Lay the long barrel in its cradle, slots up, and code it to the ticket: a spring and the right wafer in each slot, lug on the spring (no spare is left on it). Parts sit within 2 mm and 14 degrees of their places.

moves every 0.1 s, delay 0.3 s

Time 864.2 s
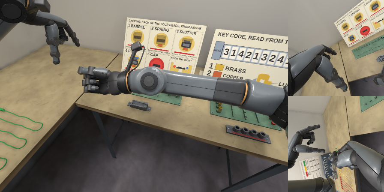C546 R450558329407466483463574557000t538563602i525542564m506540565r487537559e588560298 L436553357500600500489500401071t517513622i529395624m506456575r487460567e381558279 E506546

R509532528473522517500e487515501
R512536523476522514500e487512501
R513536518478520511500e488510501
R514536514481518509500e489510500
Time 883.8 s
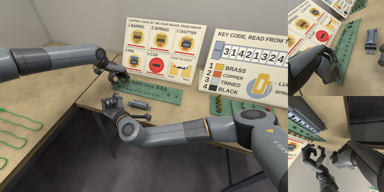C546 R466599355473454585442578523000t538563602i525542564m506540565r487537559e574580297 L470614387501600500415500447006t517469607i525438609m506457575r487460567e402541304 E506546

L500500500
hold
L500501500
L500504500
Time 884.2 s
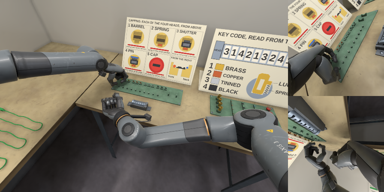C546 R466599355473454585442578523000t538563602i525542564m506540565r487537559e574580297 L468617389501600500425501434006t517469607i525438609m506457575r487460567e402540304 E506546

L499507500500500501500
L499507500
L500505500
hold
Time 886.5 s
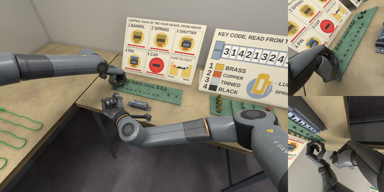C546 R466599355473454585442578523000t538563602i525542564m506540565r487537559e574580297 L468620390500600500425500434000t517462607i524449609m506456574r487460565e403541305 E506546

L502487498m500500497r500500497
L507483492
L514481484m500500497r500499498e496485494
L523487475e496486494
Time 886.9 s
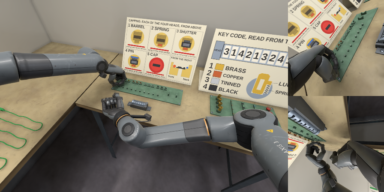C546 R466599355473454585442578523000t538563602i525542564m506540565r487537559e574580297 L468618389500600500425500434000t517462607i524450609m506456570r487460561e402540304 E506546

L530495467e497489495
L533500463
L533500463
L533500464
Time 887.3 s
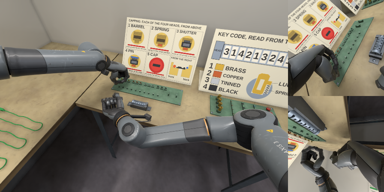C546 R466600355473454584442578523000t538563602i525542564m506540565r487537559e574580297 L474611383500600500425500434000t517462607i524450609m506456566r487459559e401535302 E506546

L532500465
L529500468
L524501472
L519502479
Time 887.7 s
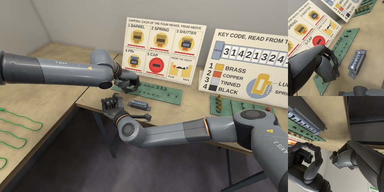C546 R466600355473454585442578523000t538563602i525542564m506540565r487537559e574580297 L488611367500600501425500434000t517462607i524450609m506456566r487459559e400534301 E506546

L513504486
L506504493
hold
hold
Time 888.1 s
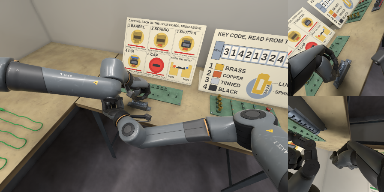C546 R466600355473454585442578523000t538563602i525542564m506540565r487537559e574580297 L498611355500600500425500434000t517462607i524450609m506456566r487459559e401536303 E506546

hold
L501505500
L501509501501500500500
L500508501
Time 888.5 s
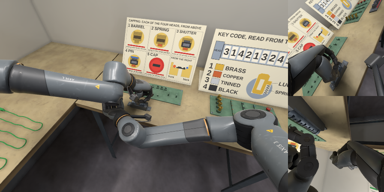C546 R466600355473454585442578523000t538563602i525542564m506540565r487537559e574580297 L500612353500600500425500434000t517462607i524450609m506456566r487459559e402537303 E506546

L499505500
L500503500
L500502500
L500501500
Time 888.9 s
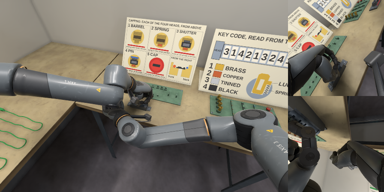C546 R466600355473454585442578523000t538563602i525542564m506540565r487537559e574580297 L500615353500600501425501434000t517462607i524450609m506456566r487459559e402539304 E506546

hold
hold
Lt500498499i500502499
Lt500501500i500501500
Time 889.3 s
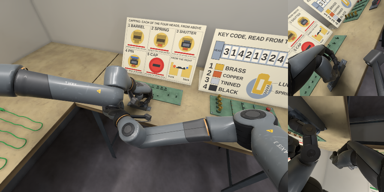C546 R466600355473454585442578523000t538563602i525542564m506540565r487537559e574580297 L500616353500600501425501434000t517462607i524450609m506456566r487459559e402540304 E506546

Li500499500
Lt500503500i500494500m500500502r500500502
Lt500508501i501488500m500500505r500501505
Lt500507500i501490500m500500506r500501505
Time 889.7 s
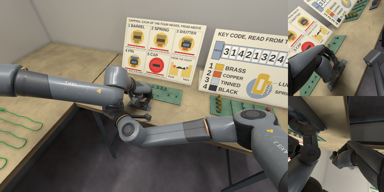C546 R466600355473454585442578523000t538563602i525542564m506540565r487537559e574580297 L500616353500600501425501434000t517463607i524450609m506456566r487459559e402540304 E506546

Lt500503500m500500506r500501505
hold
L500498500r500500502
L500495500m500500501r500500501e502492500
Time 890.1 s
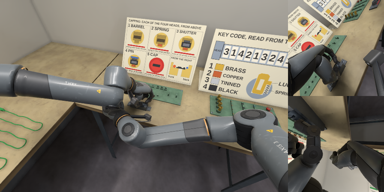C546 R466600355473454585442578523000t538563602i525542564m506540565r487537559e574580297 L500616353500600501425501434005t517470608i525439609m506457571r487460563e402540304 E506546

L496491505r500500501e500489498
L490489513
L482493522
L475498531
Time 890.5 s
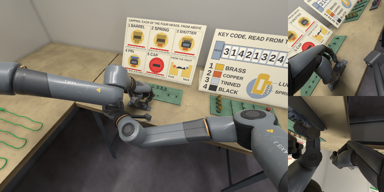C546 R466600355473454585442578523000t538563602i525542564m506540565r487537559e574580297 L500615353500600501425501434005t517469608i525438609m506457574r487460566e402538304 E506546

L470502537
L468502541
L469502540
L470502538
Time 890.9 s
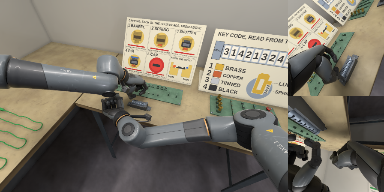C546 R466599355473454585442578523000t538563602i525542564m506540565r487537559e574580297 L491613364500600501425501434005t517469608i525438609m506457574r487460567e401535302 E506546

L474506533
L480511525
L486513516
L494512507
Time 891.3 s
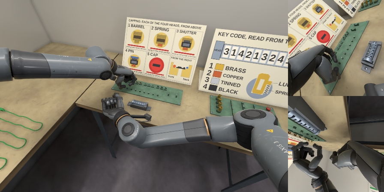C546 R466599355473454585442578523000t538563602i525542564m506540565r487537559e574580297 L478614382501600501425501434005t517469608i525438609m506457574r487460567e402535303 E506546

L498509502500500500500
L500506500
Le502497501
L500500500
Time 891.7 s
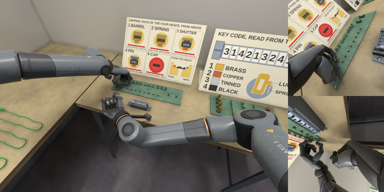C546 R466599355473454585442578523000t538563602i525542564m506540565r487537559e574580297 L474619387500600501425501434005t517469608i525438609m506457574r487460567e404539305 E506546

hold
hold
Lt500497500i500503500
Lt500495500i499505500
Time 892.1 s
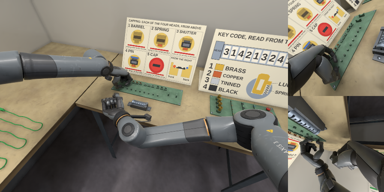C546 R466600355473454585441578523000t538563602i525542564m506540565r487537559e574580297 L473620388501600500425501434005t517469608i525438609m506457574r487460567e405539306 E506546

Li499505500
Lt500497500i499505500
Lt500497500i499505500
Lt500497500i499506500
Lt500496500
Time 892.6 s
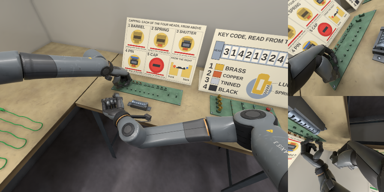C546 R466600355473454585442578523000t538563602i525542564m506540565r487537559e574580297 L473620388500600500425501434000t517465608i525443609m506457574r487460567e405539306 E506546

Lt500496500
Lt500500499i500502499
Lt501498498i500504497m500500499r500500499
Lt501497498m500500497r500500497
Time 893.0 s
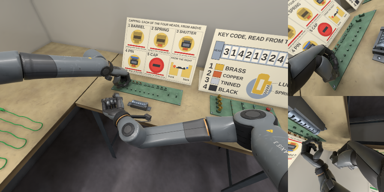C546 R466600355473454585442578523000t538563602i525542564m506540565r487537559e574580297 L473620388500600500425501434000t517461608i524449610m506457574r487460567e405539306 E506546

Li500504497
Lm500500497r500500497
L500498500m500500497r500500497
L500495500m500500497r500500497
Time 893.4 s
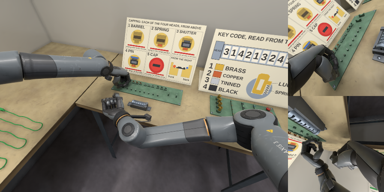C546 R466600355473454585442578523000t538563602i525542564m506540565r487537559e574580297 L473620388500600500425501434000t517462608i524450609m506457572r487460565e405539306 E506546

L501490499m500500497r500500497
L502486497m500500497r500499498
L508482490
L516482481
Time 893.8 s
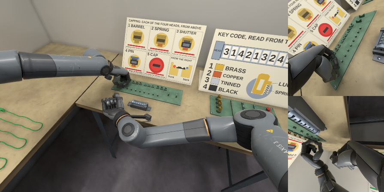C546 R466600355473454585442578523000t538563602i525542564m506540565r487537559e574580297 L473619387501600500425501434000t517462608i524450609m506457569r487460561e405539305 E506546

L525490471
L531497464
L533501461
L533501461
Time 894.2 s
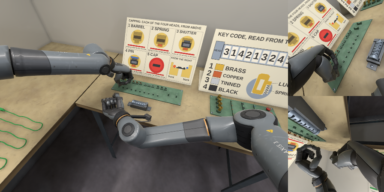C546 R466600355473454584442578523000t538563602i525542564m506540565r487537559e574580297 L478612382500600501425501434000t517462608i524450609m506457566r487459559e403535304 E506546

L530502465500500500500e502501502
L526502470
L520504477
L513505484
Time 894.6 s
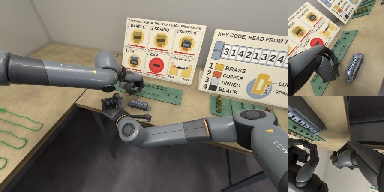C546 R466600355473454585442578523000t538563602i525542564m506540565r487537559e574580297 L492612365500600501425501434000t517462608i524450609m506457566r487459559e402534303 E506546

L506504492
L502502498
hold
hold
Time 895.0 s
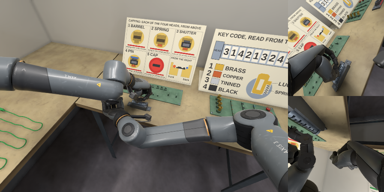C546 R466600355473454585442578523000t538563602i525542564m506540565r487537559e574580297 L500614356500600501425501434000t517462608i524450609m506457566r487459559e403536304 E506546

L500502500
L500504499
L500504499
L500503500
L500503500
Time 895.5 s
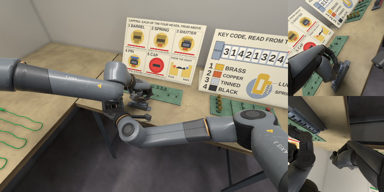C546 R466600355473454585442578523000t538563602i525542564m506540565r487537559e574580297 L500614356500600501425501434000t517462608i524450609m506457566r487459559e403537304 E506546

L500502500
L500501500
hold
hold
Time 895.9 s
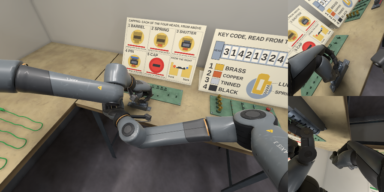C546 R466600355473454585442578523000t538563602i525542564m506540565r487537559e574580297 L500616356500600501425501434000t517462608i524450609m506457566r487459559e403538304 E506546

hold
Lt501498499i500502499
Lt499500500i500501500
Lt500501500i500499500
Lt500504500i500494500m500500502r500500502
Lt500509501i501489500m500500505r500501504
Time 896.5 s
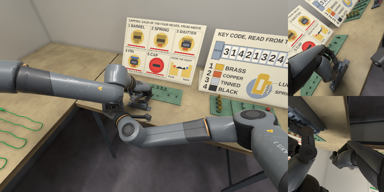C546 R466600355473454585442578523000t538563602i525542564m506540565r487537559e574580297 L500616356500600501425501434000t517462608i524450609m506457566r487459559e403538305 E506546

Lt500507500m500500506r500501505
Lt500503500m500500505r500500504
Lm500500503r500500503
L500498500m500499502r500500502
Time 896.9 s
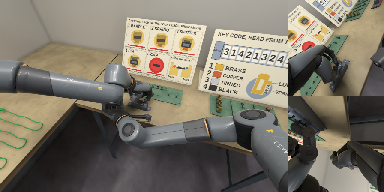C546 R466600355473454585442578523000t538563602i525542564m506540565r487537559e574580297 L500616356500600501425501434000t517466608i525444609m506457569r487459561e403538305 E506546

L500495500
L497492504
L493490510m500500501
L487492518
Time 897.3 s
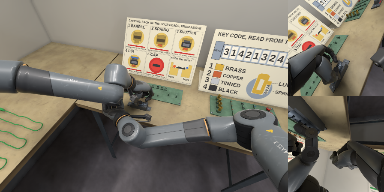C546 R466600355473454585442578523000t538563602i525542564m506540565r487537559e574580297 L500616356500600501425501434005t517469608i525438609m506457574r487460566e403538304 E506546

L481497527
L476501534
L474503537e504495502
L473503536
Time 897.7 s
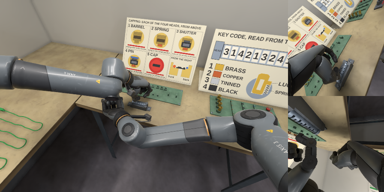C546 R466600355473454585441578523000t538563602i525542564m506540565r487537559e574580297 L497612360500600501425501434005t517469608i525438609m506456575r487460566e403535304 E506546

L475503534
L480507528
L485511521
L490513513
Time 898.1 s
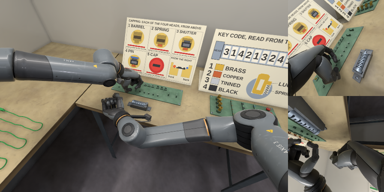C546 R466600355473454585442578523000t538563602i525542564m506540565r487537559e574580297 L486613375500600501425501434005t517469608i525438609m506456575r487460566e404533304 E506546

L496512505
L499508502
L500504500
L500502500
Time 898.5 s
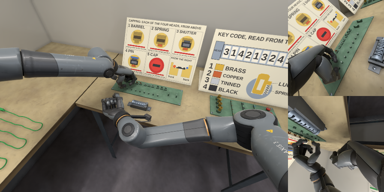C546 R466600355473454585442578523000t538563602i525542564m506540565r487537559e574580297 L479618385500600500425500434005t517469608i525438609m506456575r487460566e406537306 E506546

hold
hold
hold
L500498500
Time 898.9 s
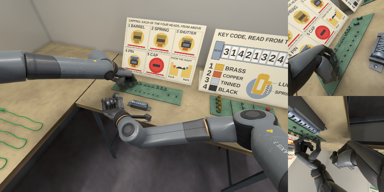C546 R466600355473454585442578523000t538563602i525542564m506540565r487537559e574580297 L479620386500600501425501434005t517469608i525438609m506456575r487460566e406538307 E506546

hold
L501499500
L501501499
hold
hold
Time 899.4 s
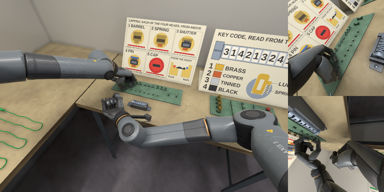C546 R466600355473454585442578523000t538563602i525542564m506540565r487537559e574580297 L479620386500600501425501434005t517469608i525438609m506456575r487460566e406538307 E506546

hold
L500499500
hold
hold
L500500500
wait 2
Lt500495500i499505500
L500500500
Li499506500
Lt500497500i499506500
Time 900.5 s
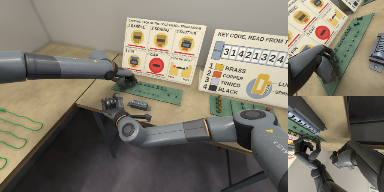C546 R466600355473454585442578523000t538563602i525542564m506540565r487537559e574580297 L479620386500600501425501434005t517469608i525438609m506456575r487460566e406538307 E506546

Lt500497500i499506500
Lt500497499
Lt501496499i500502499
Lt500496499
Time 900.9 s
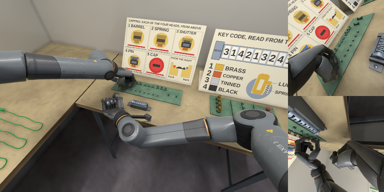C546 R466600355473454585442578523000t538563602i525542564m506540565r487537559e574580297 L479620386500600501425501434000t517464608i525445610m506456575r487460566e406538307 E506546

Lt501500500i500502499
Lt501498498i500505497m500500497r500500498
L500499500r500500497
L500497500m500500497
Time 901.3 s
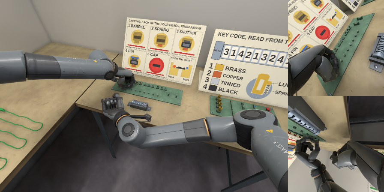C546 R466600355473454585442578523000t538563602i525542564m506540565r487537559e574580297 L479620386500600501425501434000t517461608i524449609m506456575r487460566e406538307 E506546

L500493500m500500497r500500497
L500489499m500500497r500500497
L503485495m500500497e499489497
L508481488m500500497r500499498
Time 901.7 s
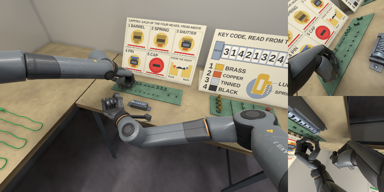C546 R466600355473454585442578523000t538563602i525542564m506540565r487537559e574580297 L479620386500600501425501434000t517462607i524450609m506456572r487460564e406538307 E506546

L514483477
L520491466
L524497460m500500498r500499499
L524500459
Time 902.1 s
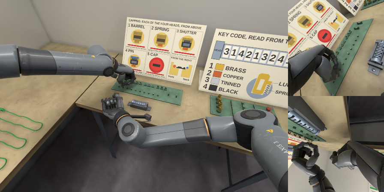C546 R466600355473454585442578523000t538563602i525542564m506540565r487537559e574580297 L481613383500600501425501434000t517462607i524450609m506456568r487459561e405534305 E506546

L523502462
L521501467
L517501473
L512503480
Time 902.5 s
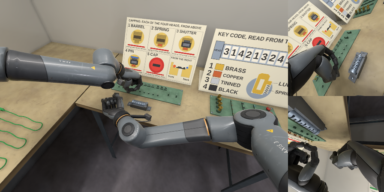C546 R466599355473454584442578523000t538563602i525542564m506540565r487537559e574580297 L490611367500600501425501434000t517462607i524450609m506456566r487458559e402532302 E506546

L507504487
L503503495
L501502499
hold
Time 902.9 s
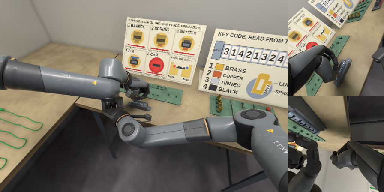C546 R466599355473454585442578523000t538563602i525542564m506540565r487537559e574580297 L497611355500600501425501434000t517462607i524450609m506456566r487458559e401534302 E506546

hold
hold
L500504500
L500508500e502501502
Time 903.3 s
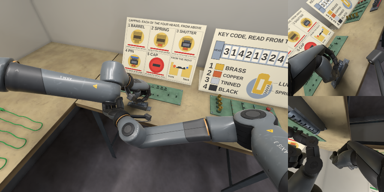C546 R466599355473454585442578523000t538563602i525542564m506540565r487537559e574580297 L498612354500600501425501434000t517462607i524450609m506456566r487458559e401535302 E506546

L500507500
L500503500
L500504500
L500503500
L500502500
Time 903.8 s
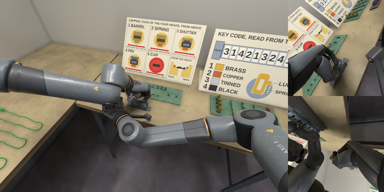C546 R466599355473454585442578523000t538563602i525542564m506540565r487537559e574580297 L498615354500600501425501434000t517462607i524450609m506456566r487458559e402535303 E506546

hold
hold
hold
Lt500498499i500502499
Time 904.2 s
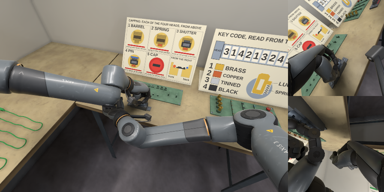C546 R466600355473454585442578523000t538563602i525542564m506540565r487537559e574580297 L498616354500600501425501434000t517462607i524450609m506456566r487458559e402536303 E506546

Lt501500500i500501500
Lt500501500i500499500
Lt500504500i500494500m500500502r500501502
Lt500509501i501489500m500500505r500501504
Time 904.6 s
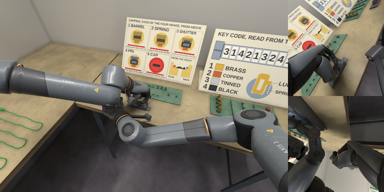C546 R466599355473454585442578523000t538563602i525542564m506540565r487537559e574580297 L498616354500600501425501434000t517462607i524450609m506456566r487458559e402536303 E506546

Lt500506500i501490500m500500506r500501505
Lt500503500m500500506r500501505
Lm500500504
L500498500
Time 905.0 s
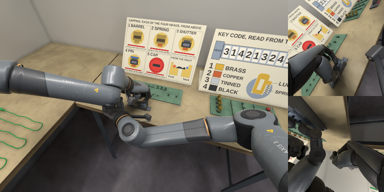C546 R466599355473454585442578523000t538563602i525542564m506540565r487537559e574580297 L498616354500600501425501434000t517466608i525444609m506456568r487459561e402536303 E506546

L500494501m500500501r500500501
L498491506m500500501
L493490515
L488493526
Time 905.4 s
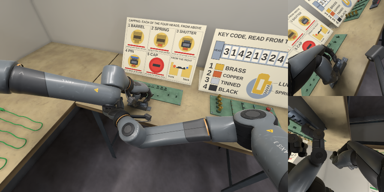C546 R466599355473454585442578523000t538563602i525542564m506540565r487537559e574580297 L498616354500600501425501434006t517469608i525438609m506456574r487460566e402536303 E506546

L483499537
L481503543
L480504544
L482506538e512501509
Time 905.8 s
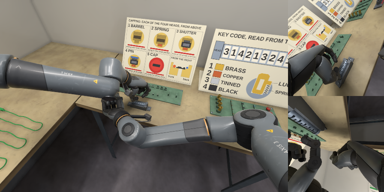C546 R466599355473454584442578523000t538563602i525542564m506540565r487537559e574580297 L495612360500600501425501434006t517469608i525438609m506456575r487460567e402533303 E506546

L486510530
L491512519
L496513509
L499510503
